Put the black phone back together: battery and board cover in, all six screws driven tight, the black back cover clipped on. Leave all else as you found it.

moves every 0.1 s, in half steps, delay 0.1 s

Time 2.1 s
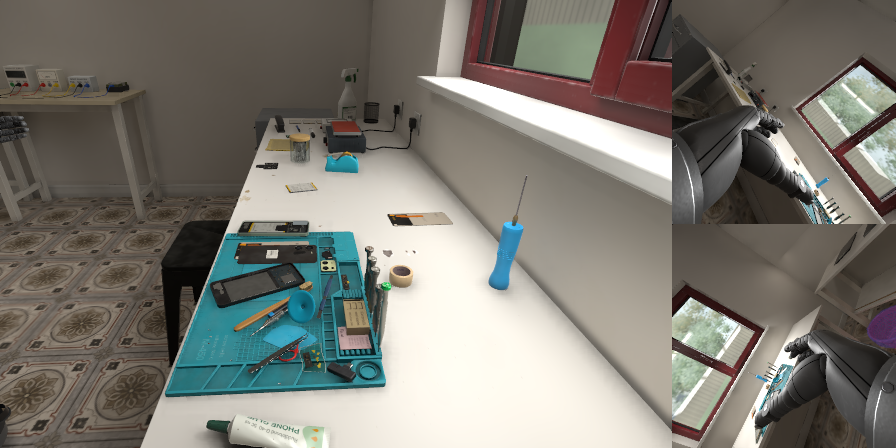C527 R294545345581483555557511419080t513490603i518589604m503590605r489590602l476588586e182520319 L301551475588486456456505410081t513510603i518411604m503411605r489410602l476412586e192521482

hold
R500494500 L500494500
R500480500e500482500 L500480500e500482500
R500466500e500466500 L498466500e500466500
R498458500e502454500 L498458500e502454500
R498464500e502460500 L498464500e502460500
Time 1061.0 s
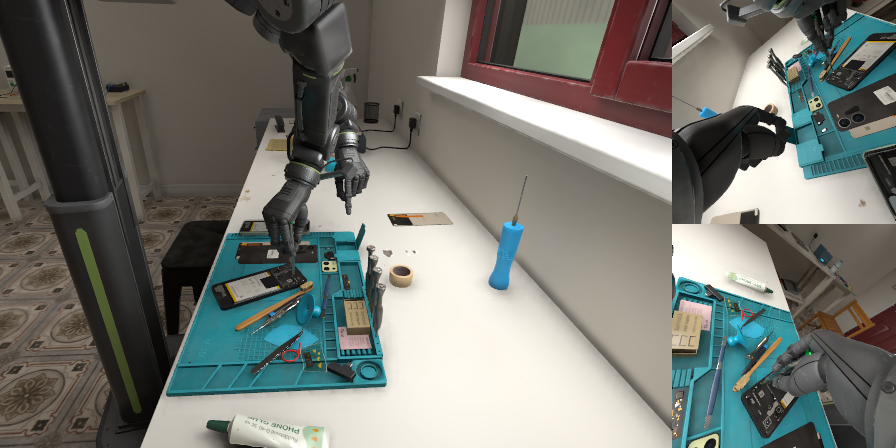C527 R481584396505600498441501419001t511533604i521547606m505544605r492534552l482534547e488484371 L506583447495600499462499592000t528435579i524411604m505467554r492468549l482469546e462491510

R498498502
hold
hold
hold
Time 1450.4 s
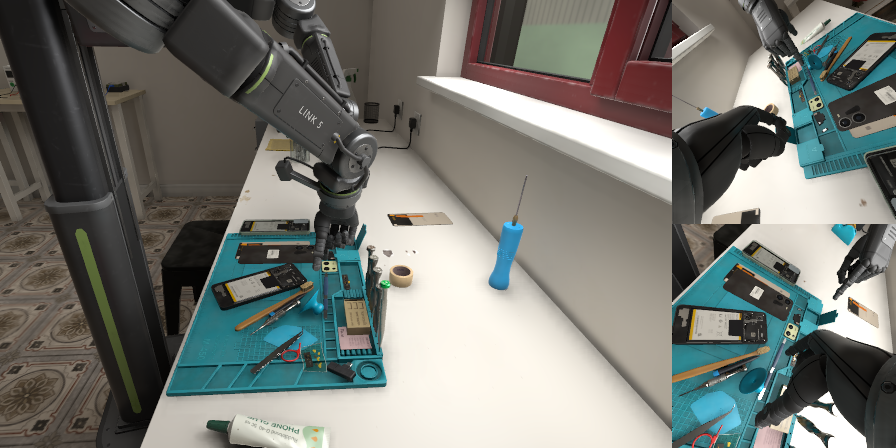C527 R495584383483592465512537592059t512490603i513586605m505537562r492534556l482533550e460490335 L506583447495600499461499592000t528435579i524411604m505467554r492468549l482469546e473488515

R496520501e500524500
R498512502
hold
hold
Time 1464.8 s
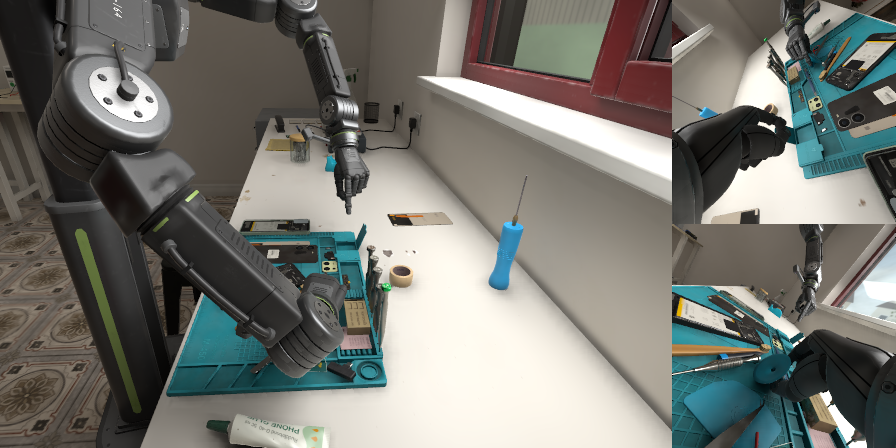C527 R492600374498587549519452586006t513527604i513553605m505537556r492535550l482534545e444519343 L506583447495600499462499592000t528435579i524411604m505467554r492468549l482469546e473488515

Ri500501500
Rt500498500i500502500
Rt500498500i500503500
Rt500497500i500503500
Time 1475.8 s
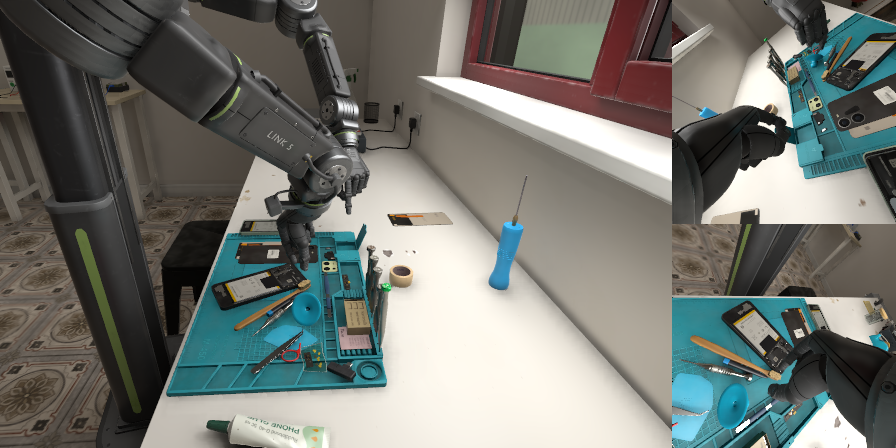C527 R484585387513598488449517585009t512523605i513554606m506536562r491534555l482533550e454491332 L505583447495600499462499592000t528435579i524411604m505467554r492468549l482469546e473488515

R486496510520546499500t501506498i501493498
R486496510518544499500t502519493i503481492m500500498r500500499l501500499
R486496512518544499500t500502500i499500500m499500500r500500501l501500500
R486496512518544499500i499505502
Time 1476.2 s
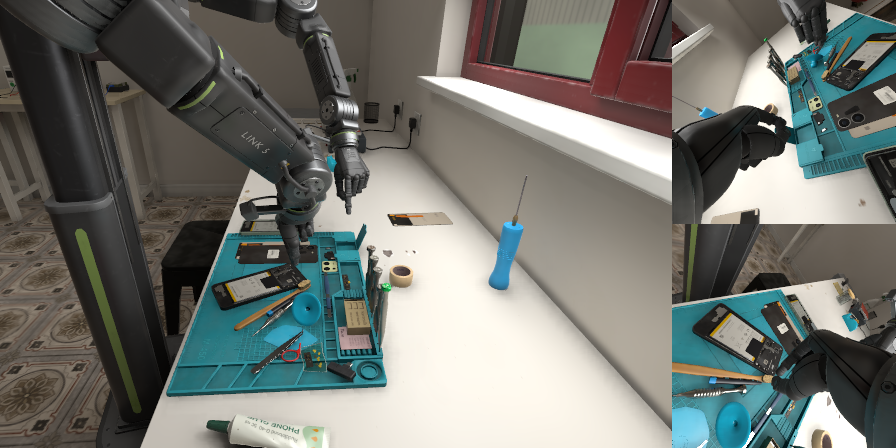C527 R482584389512599496472508596000t514534602i514543603m506536561r491534555l482533549e452487330 L505583447495600499462499592000t528435579i524411604m505467554r492468549l482469546e473488515

R486500512518546499500t499495502
R484502512518546499500
R484506512518546499500
R486510512518546499500
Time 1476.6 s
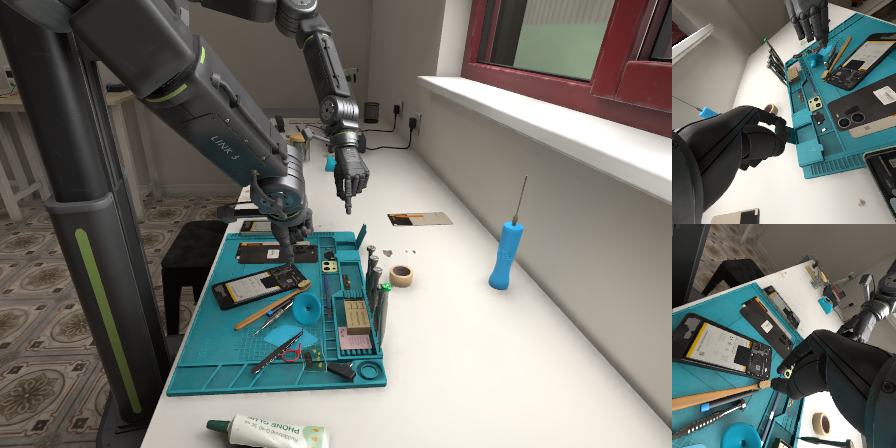C527 R480585391512599503498497600001t513529604i513549605m505536562r491534556l482533550e450484329 L505583447495600499462499592000t528435579i524411604m505467554r492468549l482469546e473488515

R486514512518546499500
R486516512518546499500
R484516510518546499500
R485514506516546499500
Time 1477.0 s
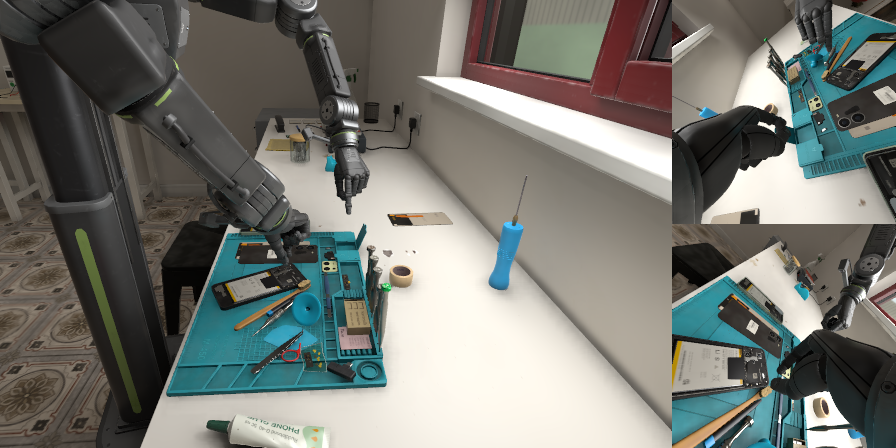C527 R479587394514598511522486596001t513529604i513550605m505536562r491534556l482533550e444489328 L506583447495600499462499592000t528435579i524411604m505467554r492468549l482469546e473488515

R483514503516546499500
R483514503516546499500
R485514508519546497500
R484514510519546497500
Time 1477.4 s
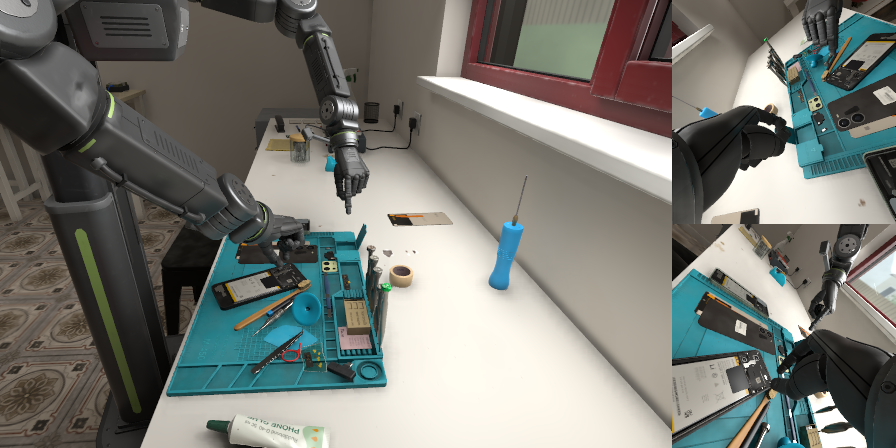C527 R477589394518597516546477586001t513529604i513550605m505536562r491534556l482533550e426498329 L505583447495600499462499592000t528435579i524411604m505467554r492468549l482469546e473488515

R484514510516546499500
R484512510516544499500e385558551
R486512510514538498500e397552553
R489510508512532498500e413546553
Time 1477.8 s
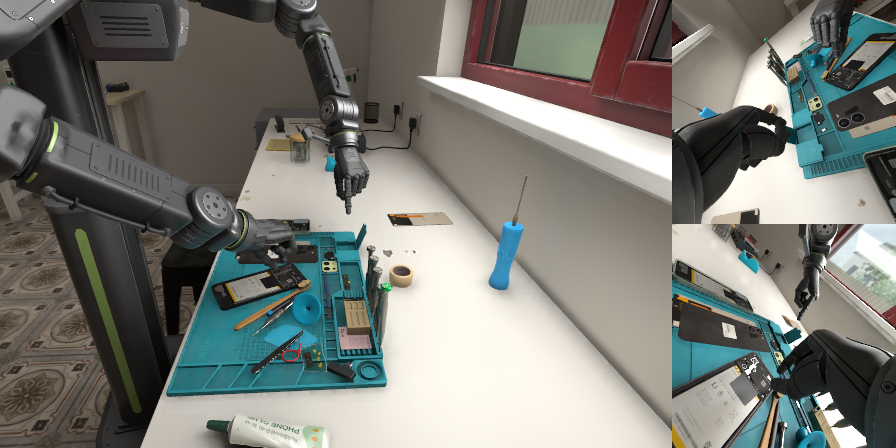C527 R475592396523595520565469570001t513529604i513550605m505536562r491534556l482533550e408507336 L505583447495600499462499592000t528435579i524411604m505467554r492468549l482469546e473488515

R491508507510524500500
R493504505506518499500
hold
R495500503502506500500
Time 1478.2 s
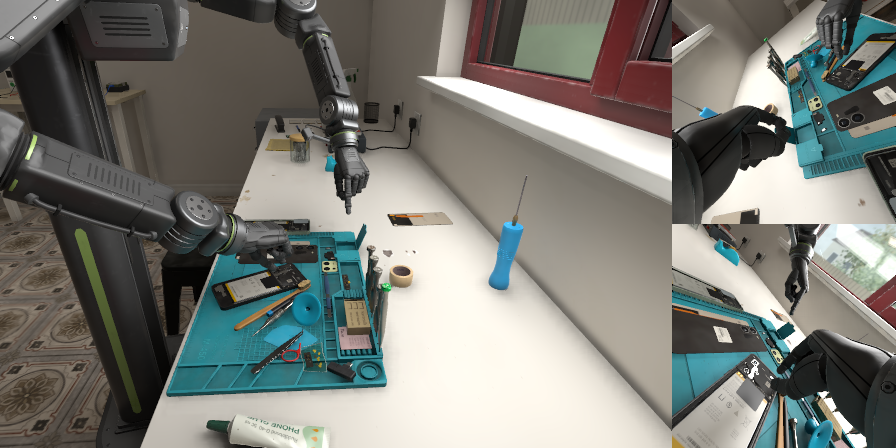C527 R474593397526594522572466560001t513529604i513550605m505536562r491534556l482533550e399512342 L505583447495600499462499592000t528435579i524411604m505467554r492468549l482469546e473488515

hold
hold
hold
R505504507498500502500
R514512514495500503500
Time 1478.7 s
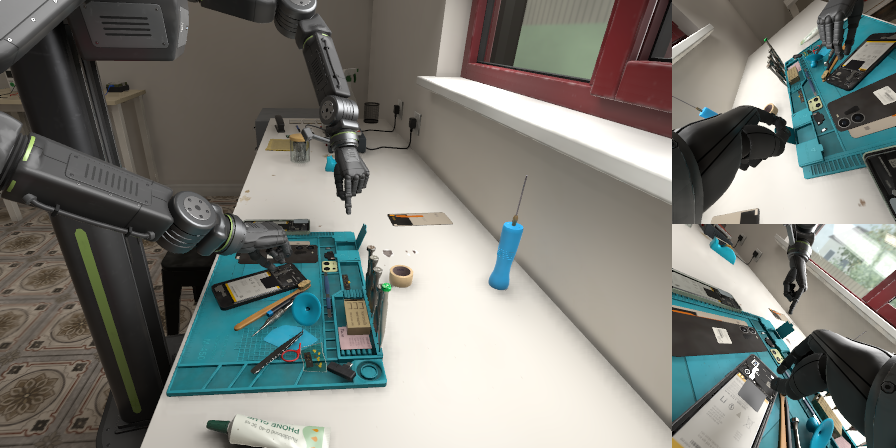C527 R474593397526594522573466559001t513529604i513550605m505536562r491534556l482533550e399512342 L505583447495600499462499592000t528435579i524411604m505467554r492468549l482469546e473488515

R523520524493498507500
R528526531490498511500
R526524528490498511500e593508478
R521522522491500509500e579504484
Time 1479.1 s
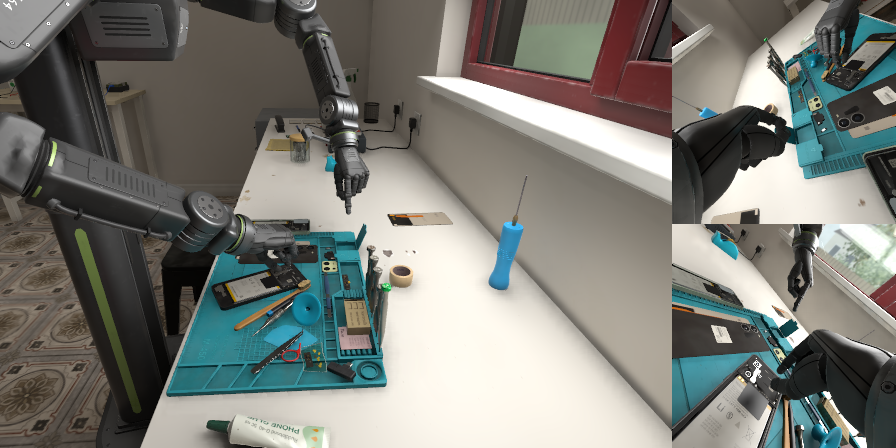C527 R477596401522596518574471561001t513529604i513550605m505536562r491534556l482533550e410514339 L505583447495600499462499592000t528435579i524411604m505467554r492468549l482469546e473488515

R512518512e552504494
R505516507
hold
hold
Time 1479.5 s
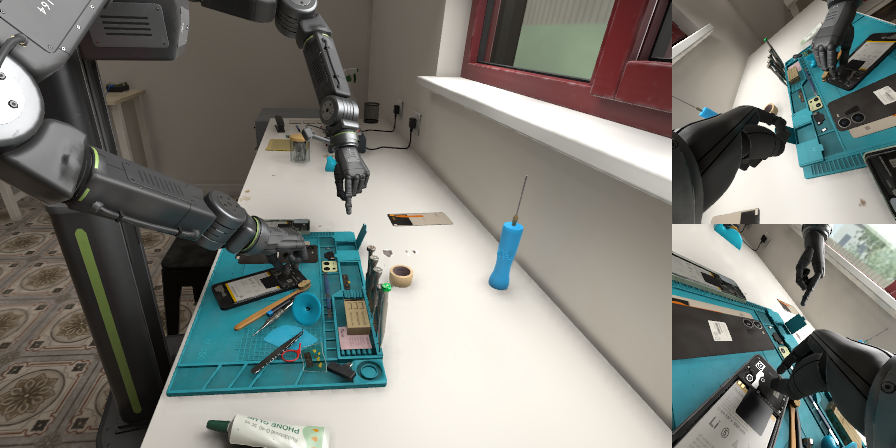C527 R480600402519597515575476562001t513529604i513550605m505536562r491534556l482533550e416515339 L506583447495600499462499592000t528435579i524411604m505467554r492468549l482469546e473488515

hold
R498500500
hold
Rt500499500
hold
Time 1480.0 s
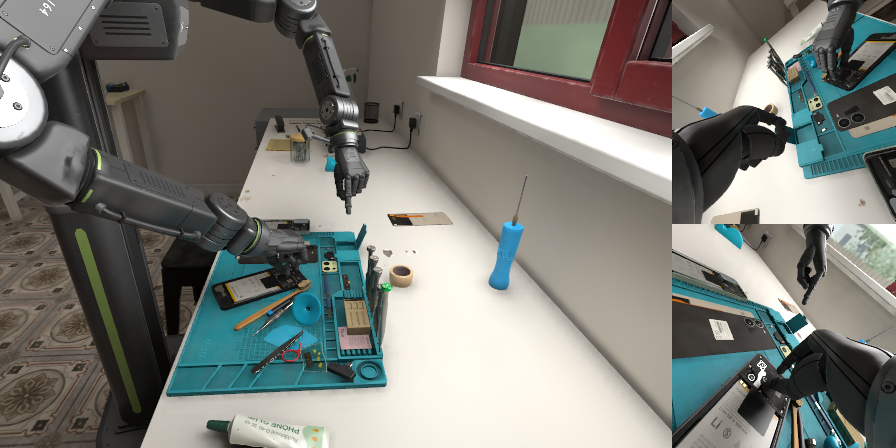C527 R480600402519597515575476562001t513529604i513550605m505536562r491534556l482533550e416515339 L505583447495600499462499592000t528435579i524411604m505467554r492468549l482469546e473488515

R498502502
hold
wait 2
R500504500t500498501
hold
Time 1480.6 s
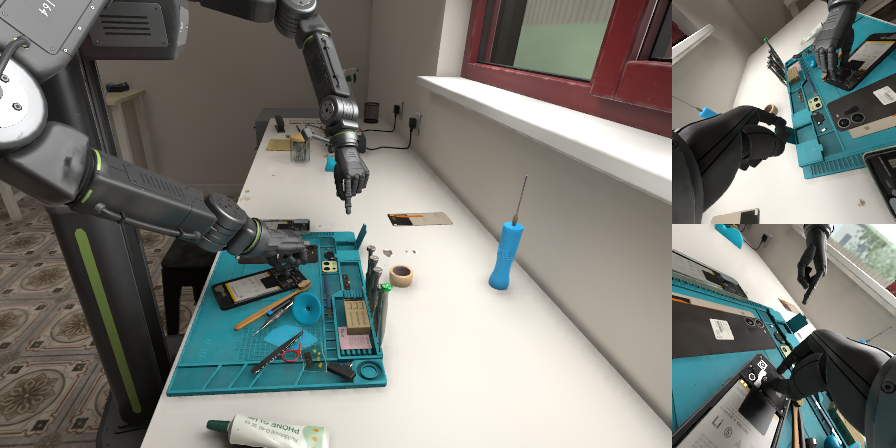C527 R480600402519597515575476562001t513530604i513550605m505536562r491534556l482533550e416515339 L505583447495600499462499592000t528435579i524411604m505467554r492468549l482469546e473488515

hold
R500502502
Rt499497501
Rt499496501
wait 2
R498490502t499491501i499505500
R496480501t499483500i499511500
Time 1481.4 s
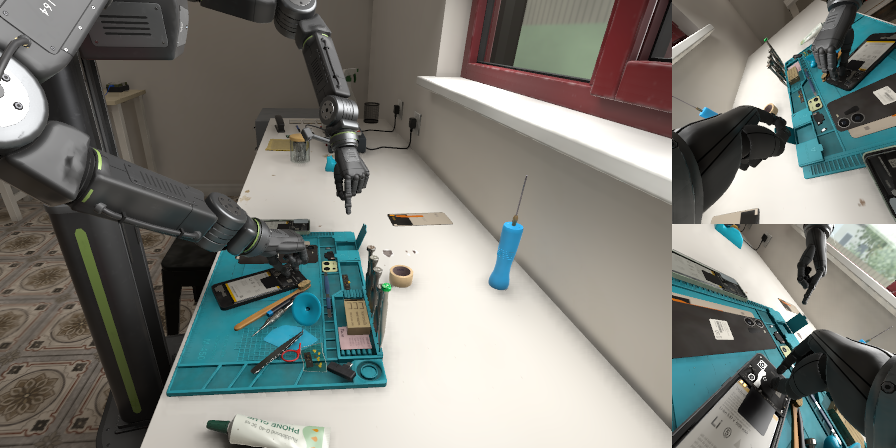C527 R480600403519597515575476562001t513529604i513550605m505536562r491534556l482533550e417515339 L505583447495600499462499592000t528435579i524411604m505467554r492468549l482469546e473488515

R486468502502506498500t500476499i500516500
R475458502505514495500t500483499i500516500
R459450502505524493500t501493500
R449446502506530489500
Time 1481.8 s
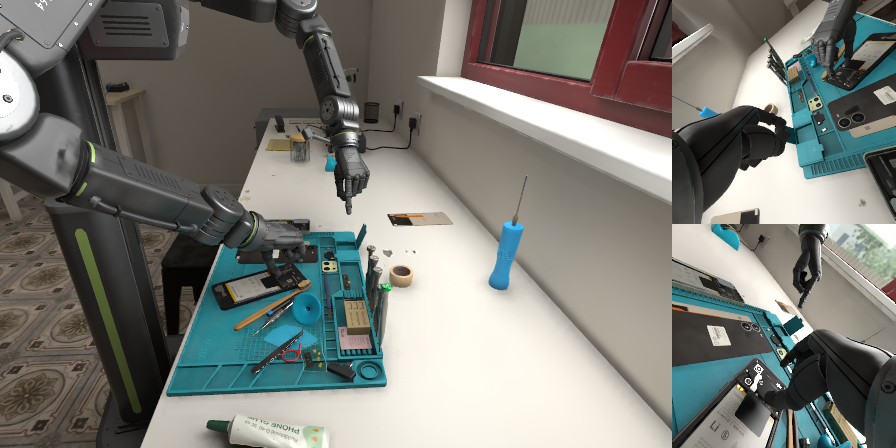C527 R478595403521597516577474558031t512507604i513566606m505536562r491534556l482533550e411512338 L506583447494600499462499592000t528435579i524411604m505467554r492468549l482469546e473488515

R445446501506532489500t500502500
R449452500506530489500
R460462500505524493500e390490556
R472472500503516494500e418492548
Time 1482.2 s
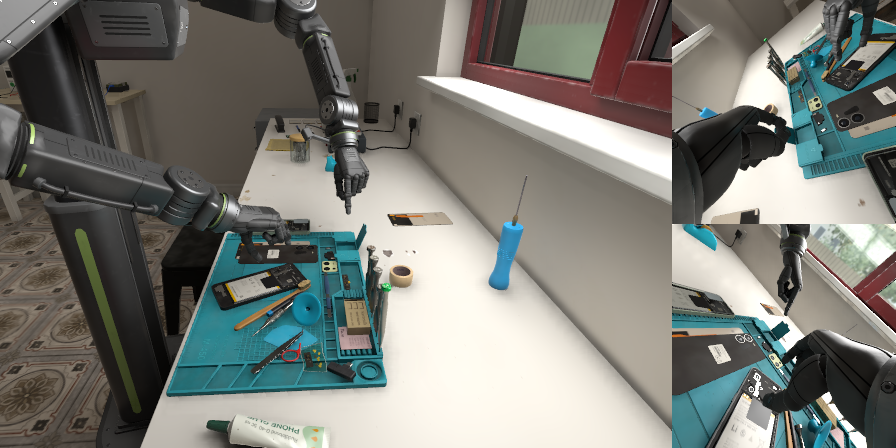C527 R470587403528595515584468544031t513509604i513569605m505536562r491534556l482533550e391510346 L505583447495600499462499592000t528435579i524411604m505467554r492468549l482469546e473488515

R484482499501510496500e450494533
Re475498518
R494496501500502498500
R496500501
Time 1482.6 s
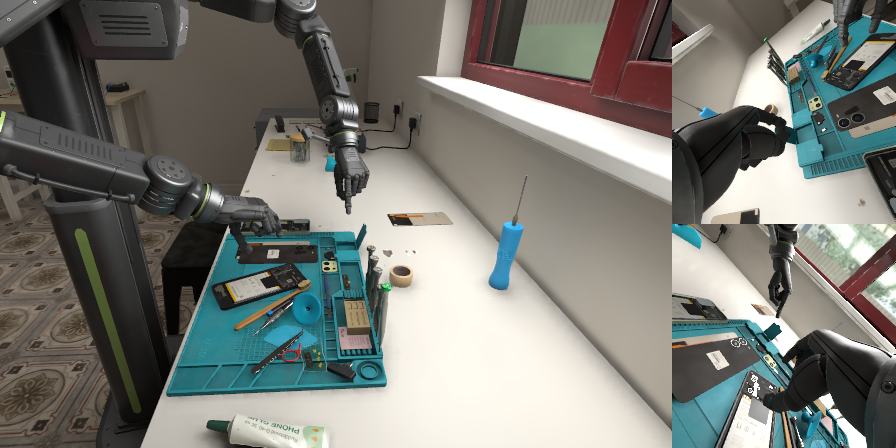C527 R467584403531594514586466539031t512509604i513569605m505536562r491534556l482533550e384510350 L505583447495600499462499592000t528435579i524411604m505467554r492468549l482469546e473488515

hold
hold
hold
hold
